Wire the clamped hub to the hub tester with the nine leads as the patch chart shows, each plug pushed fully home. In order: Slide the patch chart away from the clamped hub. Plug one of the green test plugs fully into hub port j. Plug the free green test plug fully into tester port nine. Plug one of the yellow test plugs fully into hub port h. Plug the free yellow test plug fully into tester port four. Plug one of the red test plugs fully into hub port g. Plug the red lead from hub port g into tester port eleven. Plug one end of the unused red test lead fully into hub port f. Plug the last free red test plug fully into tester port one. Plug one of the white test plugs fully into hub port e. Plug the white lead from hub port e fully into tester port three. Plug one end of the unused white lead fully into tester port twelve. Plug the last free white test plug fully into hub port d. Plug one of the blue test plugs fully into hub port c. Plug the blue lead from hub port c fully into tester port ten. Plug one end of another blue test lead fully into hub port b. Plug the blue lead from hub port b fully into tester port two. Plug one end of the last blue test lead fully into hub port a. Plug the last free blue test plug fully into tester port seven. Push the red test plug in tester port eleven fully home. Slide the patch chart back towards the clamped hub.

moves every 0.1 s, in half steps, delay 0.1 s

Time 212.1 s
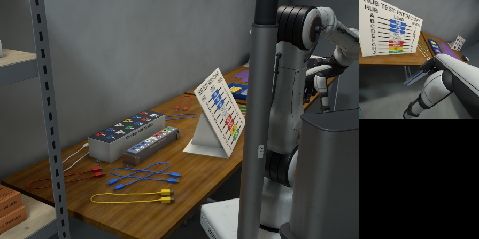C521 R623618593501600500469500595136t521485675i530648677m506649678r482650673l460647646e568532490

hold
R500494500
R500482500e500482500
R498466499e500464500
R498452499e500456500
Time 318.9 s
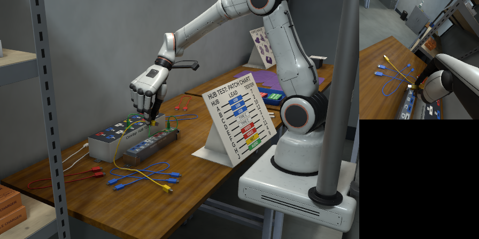C521 R473632586487599499444491418002t516546677i524574678m509564589r486561579l469559573e562521558

R513582544502508503500
R508560526502504503500
R505532511
hold
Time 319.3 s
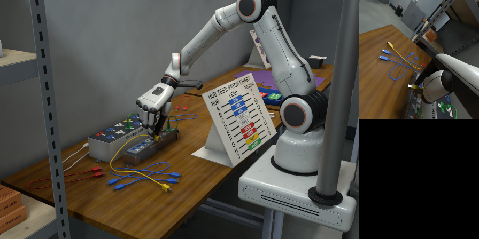C521 R475648594485599498440490421002t516546677i524574678m509564589r486561579l469559573e558526565

Rt502519494
hold
R502500499
hold
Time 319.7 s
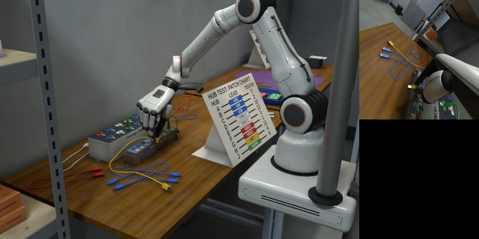C521 R475649595485599499440490421002t514546676i524574678m509564589r486561579l469559573e558526565

hold
hold
hold
Rt505518495
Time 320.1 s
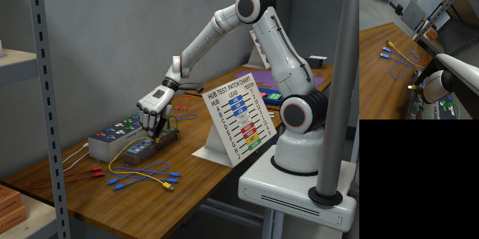C521 R475649595485599499440490421002t514546676i524574678m509564589r486561579l469559573e558526565

hold
R497498488502504499500
R485500471504510499500
R475500456506516498500
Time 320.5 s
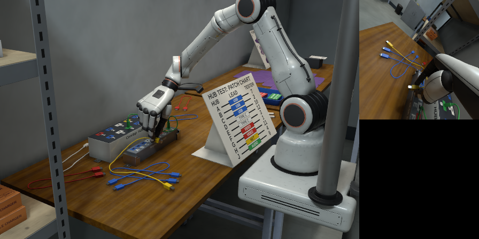C521 R474649593485599500438491422002t514546676i524574678m509564589r486561579l469559573e558525563

R473500449506520498500
R475504452504518499500
R485512467504512499500
R493518483502506499500
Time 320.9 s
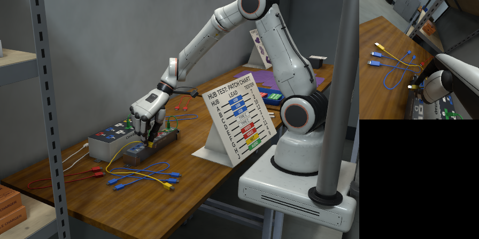C521 R468650584487599506428495430002t514546676i524574678m509564589r486561579l469559573e558522556

R499520496
R500520500497500499500
R500516500496500498500
R498516501497500495500
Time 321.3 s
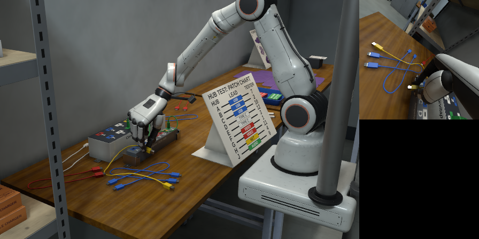C521 R468654583489599506427496432002t514546676i524574677m509564589r486561579l469559573e556523558

R497522502495500489500
R495518503494500487500
R496512505492500488500
R501506502494500492500
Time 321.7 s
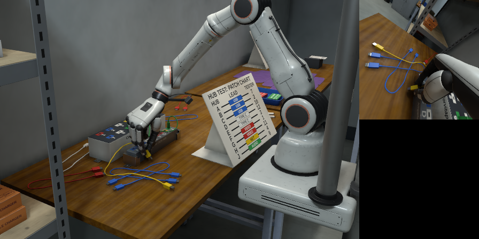C521 R468658582497600502427499432002t514546676i524574677m509564589r486561579l469559573e552527561

R508504497
R513500494
R516496492
R514482493
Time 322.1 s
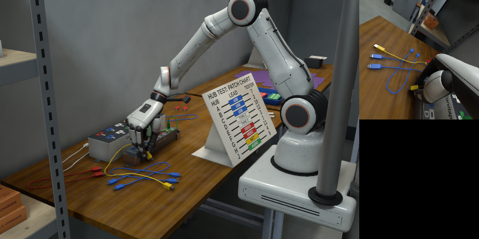C521 R469659582499600500427499432001t514546676i524574677m509564589r486561579l469559573e552527560

R511460495
R503432501500504500500
R498410508501514502500t507518495
R490392521504530507500
